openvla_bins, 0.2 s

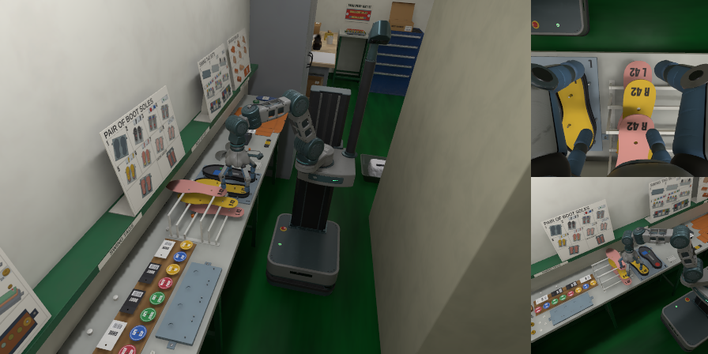R -119 15 1442, -2 83 56, -83 30 -48, 122, tips 0 -70 157, 70 0 158, 0 70 158, -70 0 158. Base. Camera 1855, 5 -82 -56

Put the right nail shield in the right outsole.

129 159 125 129 129 131 194 128 128 128 128 128 128 128 128 128 128 128 128 128 128 128
